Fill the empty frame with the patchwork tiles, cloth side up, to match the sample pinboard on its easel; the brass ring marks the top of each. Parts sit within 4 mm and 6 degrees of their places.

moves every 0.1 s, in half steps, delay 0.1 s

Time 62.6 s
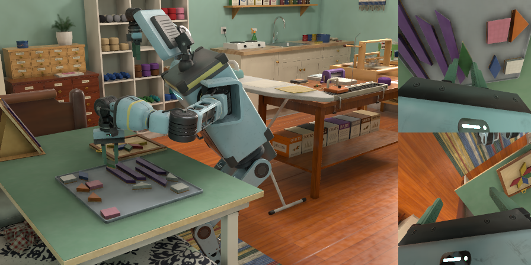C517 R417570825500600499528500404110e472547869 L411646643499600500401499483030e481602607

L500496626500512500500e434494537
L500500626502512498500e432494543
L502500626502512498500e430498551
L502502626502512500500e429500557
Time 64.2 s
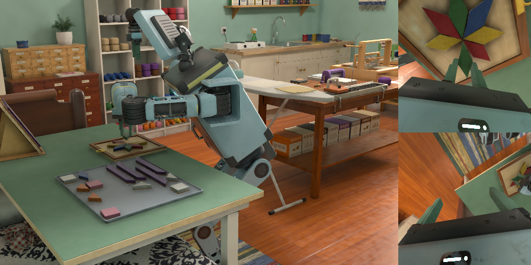C517 R417571826500600499528500404110e472547869 L412651740500600500401500516030e433602665

L500502502
hold
hold
L500506500500502500500
L500514500
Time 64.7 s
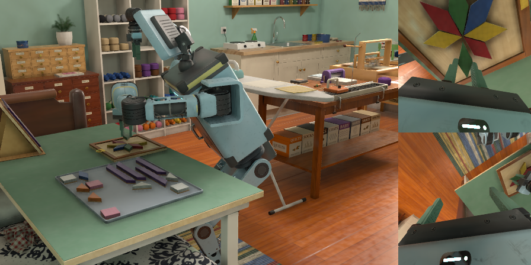C517 R417571825500600499528500404110e472547869 L412651741500600500401500516030e432603666

L500518500
L498518500
L498520496
L498520492
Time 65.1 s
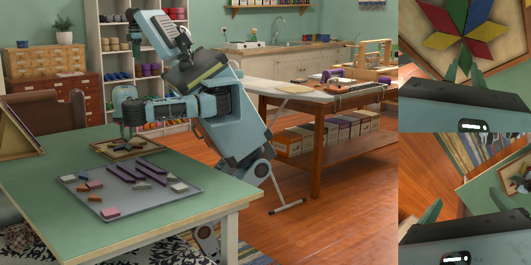C517 R417571826500600499528499404110e472547869 L412654741500600500401500517030e433605666

L498512494
L498504498
hold
hold
L500502500500500500511
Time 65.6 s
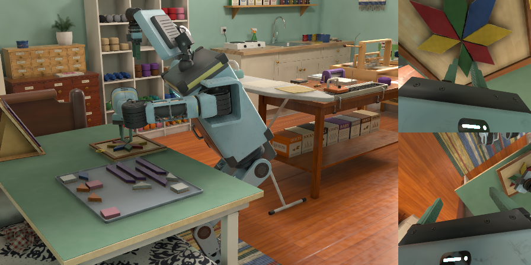C517 R417571826500600499528499404110e472547869 L412657740500600500401500517030e433606666

hold
hold
hold
L500490500
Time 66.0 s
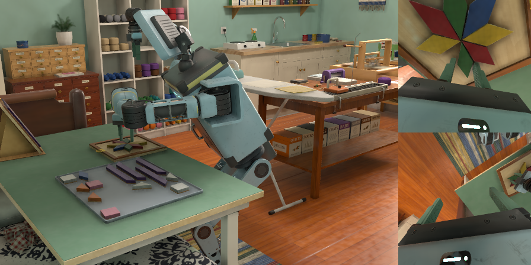C517 R417571826500600499528499404110e472547869 L412657740500600500401500517041e433606666

L500474500
L497464488500496500500
L491462468500490500500
L485462437500480500500
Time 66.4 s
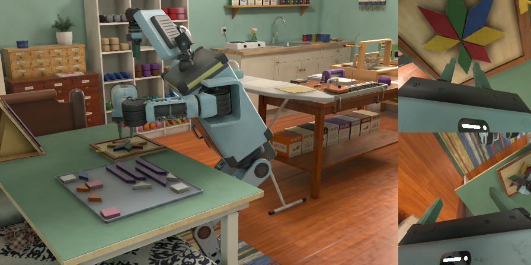C517 R417571826500600499528499404110e472547869 L411652738500600500401500515041e433604665

L476462407500470500500e523476423
L471470385500462500500
L468484374500458500500
L468498372500458500500
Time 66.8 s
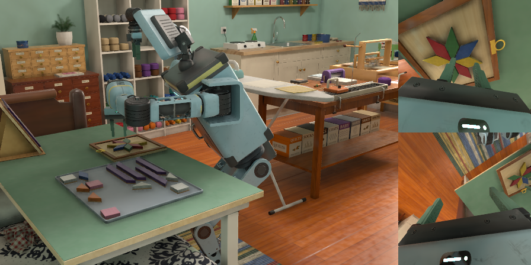C517 R417571825500600499528499404110e472547869 L406645717500600501400500491041e438600650

L468500372498458500500
L468500372498458500500e545496432
L468500372500458500500e549494434
L468500370500458500500
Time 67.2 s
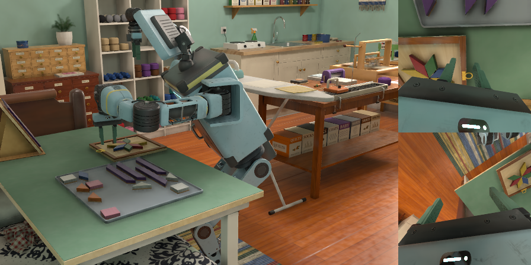C517 R417571826500600499528499404110e472547869 L399645690500600500408500460041e447600633

L468500372500458500500
L468500372498458500500
L470504373498458500500
L469514381500460500500e523500479
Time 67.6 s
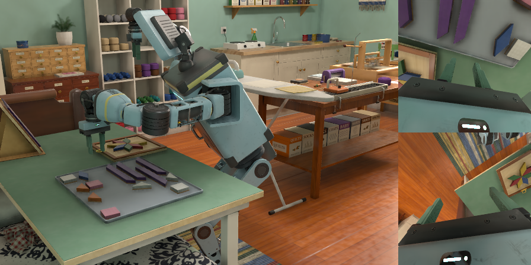C517 R417570826500600499528499404110e472548869 L392645662500600500425500434041e457601623

L473530395500464500500e519504485
L478534415498472500500
L485530443498482500500
L491516468500490502500
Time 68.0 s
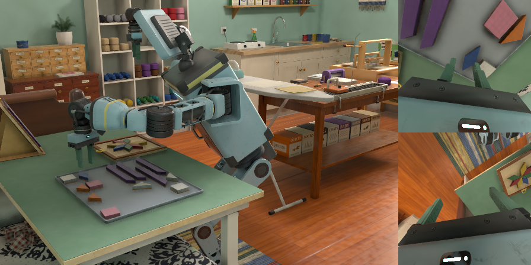C517 R417571825500600499528500404110e472547869 L387651641501600500443500418041e461602619

L497506488
hold
hold
hold
hold
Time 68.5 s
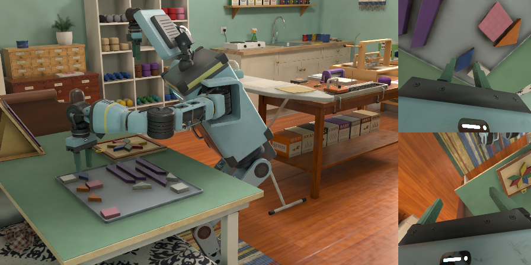C517 R417571826500600499528499404110e472547869 L386652638500600500446500416041e461603619

L500514500
L500530500
L500534500
L500526500
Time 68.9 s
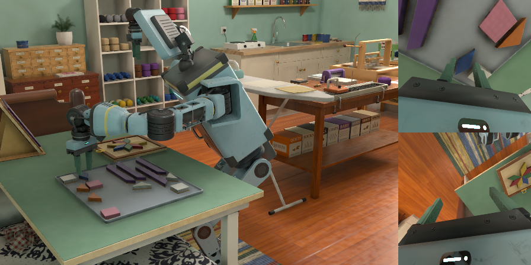C517 R417571826500600499528500404110e472547869 L386656638500600500446500416041e461604619

L500514502
hold
hold
hold
L500500500500500500487
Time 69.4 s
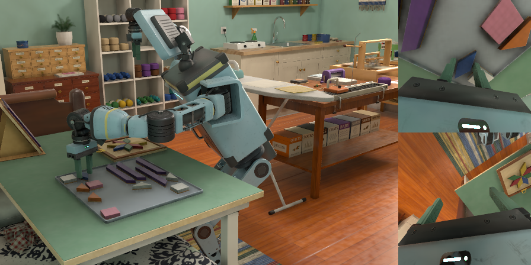C517 R417571826500600499528500404110e472547869 L386659638500600500446500416041e461606619

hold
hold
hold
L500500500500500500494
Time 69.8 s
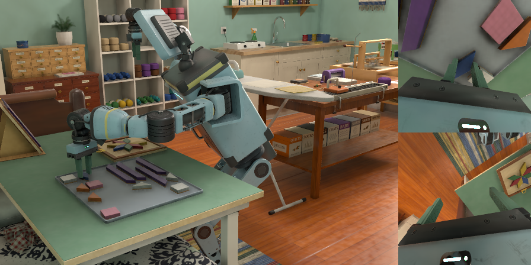C517 R417571826500600499528500404110e472547869 L386659638500600500446500416032e461606619

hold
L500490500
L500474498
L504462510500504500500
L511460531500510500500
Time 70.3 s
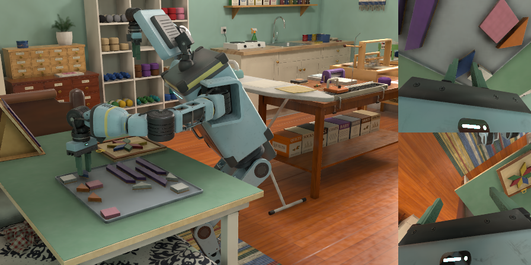C517 R417571825500600499528500404110e472547869 L386655638500600500445500416030e461605619

L521460559500520500500e498478500
L532456590500530498500
L539462612500538498500
L541482620500540500500
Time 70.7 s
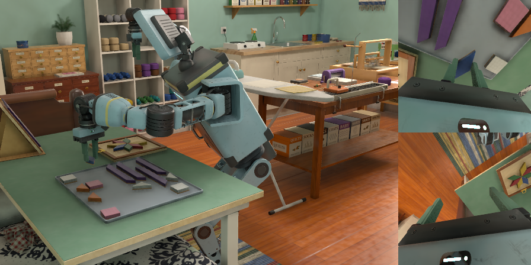C517 R417570825500600499528500404110e472547869 L392646653500600500431500427031e461601619

L543496622500542500500
L544500624500542498500e464498534
L544500624500542498500e462496538
L543500622502542500500e460498544
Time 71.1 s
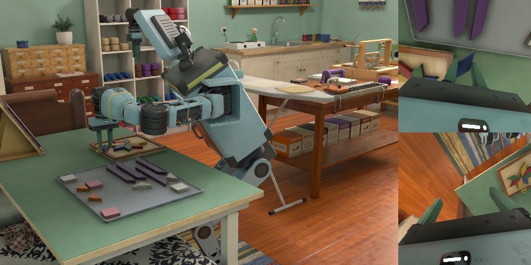C517 R417571825500600499528500404110e472547869 L400645677500600499414500448030e455601624

L542502624502542498500e456500554
L543502622500542498500
L542500624500542500500
L543500622500542500500
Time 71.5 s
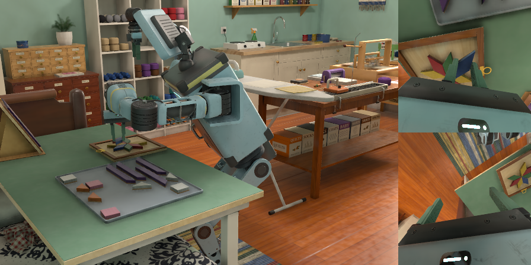C517 R417570825500600499528500404110e472547869 L410645706500600499402500482030e445600636

L541508616502540500500
L537522604502534500500
L528528583500528500500e475508567
L519522557500520500500
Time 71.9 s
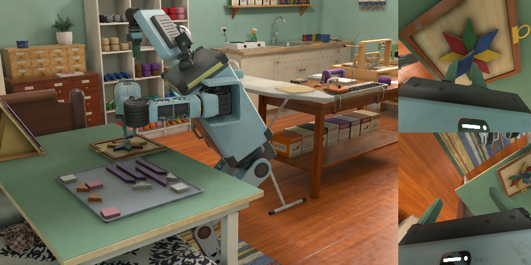C517 R417571826500600499528500404110e472547869 L419648730500600500400500509030e436602654

L511514533502510500500
hold
hold
hold
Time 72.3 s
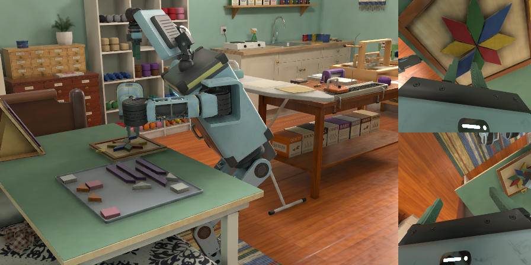C517 R417570825500600499528500404110e472547869 L420650736500600500401500516030e434603661

hold
L498508500
L496514500500502500500
L496518500
L498518500
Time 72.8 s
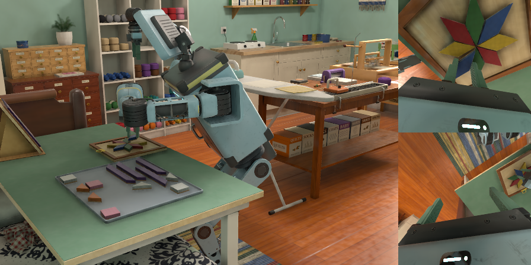C517 R417571826500600499528500404110e472547869 L420652736500600500401500517030e434604660

L500516496
L500512492
L500506494
hold
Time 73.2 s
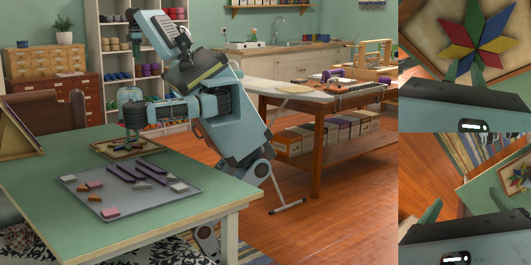C517 R417571826500600499528499404110e472547869 L420655736500600500401500517030e434606660

L500500500
hold
L500500500500500500531
hold
hold
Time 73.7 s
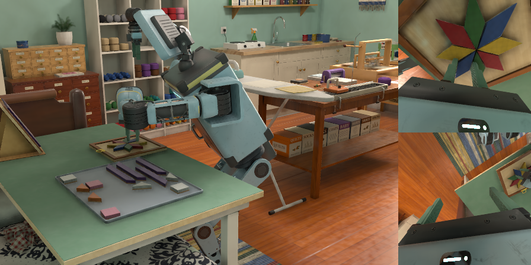C517 R417571826500600499528499404110e472547869 L420655735500600500401500517039e434606659

hold
L500498500
L500484500
L498468496
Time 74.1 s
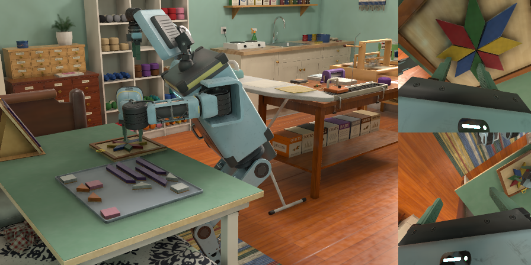C517 R417571826500600499528499404110e472547869 L420655735500600500401500517061e434606659

L493462482500496500500
L482466459500490500500
L467470428500484500500
L454476404500480500500
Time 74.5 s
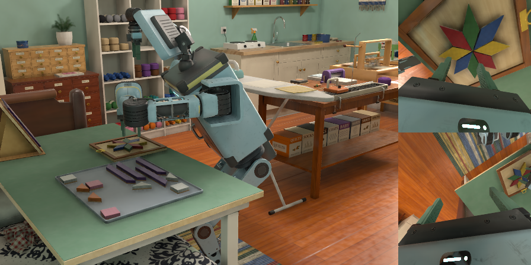C517 R417571826500600499528499404110e472547869 L418648731500600500401500514061e435602656

L449486390500478500500e535488424
L447494386498476500500
L447498386498476500500
L447500388500476500500
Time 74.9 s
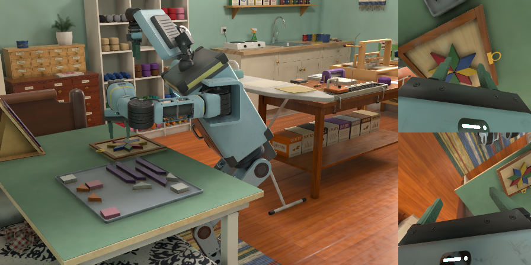C517 R417570825500600499528499404110e472547869 L407645708500600500400500497061e443600640

L447500388500476500500
L447500386500476500500
L449500386500476500500e526492467
L449500388498476500500
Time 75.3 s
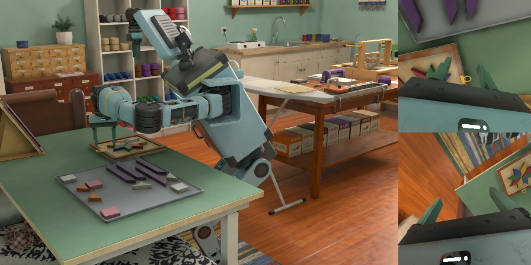C517 R417571825500600499528499404110e472547869 L397645687500600500402500482061e450601630

L447498388498476502500
L447500388500476502500
L447506388500476500500
L449512390498476500500
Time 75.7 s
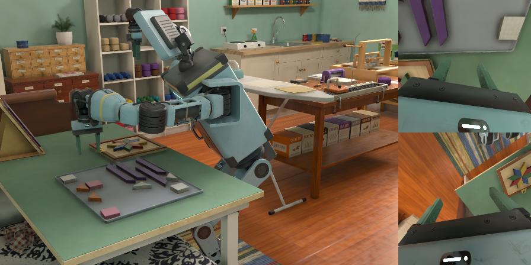C517 R417570826500600499528499404110e472548869 L385644659500600500407500462061e454600626

L452524400498478502500e491498512
L460534416498482502500
L469530439498486502500
L480524463500492500500
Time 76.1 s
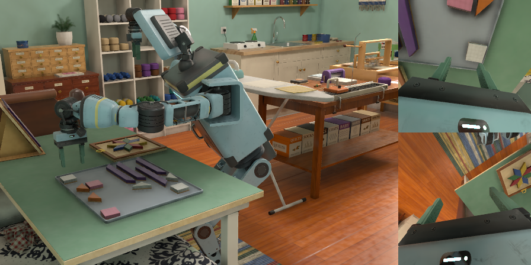C517 R417570825500600499528500404110e472547869 L375649637500600500415500448061e451600628

L491510482500496500500
L496504496
hold
hold
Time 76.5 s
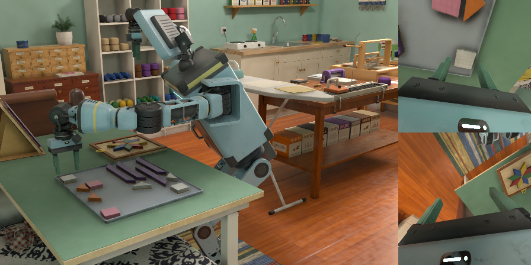C517 R417571826500600499528499404110e472547869 L372652632500600500417500444061e449601631

L500516502
L500530502
L500532500
L500526500
